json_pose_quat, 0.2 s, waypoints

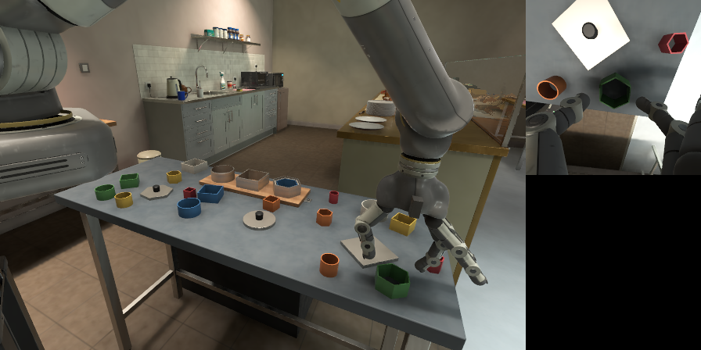R 554 -385 928, -1 1 -100, 49 -87 -1, 71, tips 0 -48 176, 30 125 157, 0 46 178, -30 124 157. Base. Camera 77 -549 1271, 59 71 -38, 77 -64 0
{"arm": {"position": [0.554, -0.385, 0.928], "rotation": [0.005, -0.967, -0.255, 0.003], "gripper": 0.071, "thumb": [0.000, -0.048, 0.176], "index": [0.030, 0.125, 0.157], "middle": [0.000, 0.046, 0.178], "ring": [-0.030, 0.124, 0.157]}, "base": [0.000, 0.000, 0.000]}

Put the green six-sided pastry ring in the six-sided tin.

{"arm": {"position": [0.553, -0.390, 0.920], "rotation": [0.001, -0.967, -0.253, 0.002], "thumb": [0.000, -0.049, 0.176], "index": [0.030, 0.124, 0.157], "ring": [-0.030, 0.125, 0.157]}, "base": [0.001, 0.000, -0.001]}
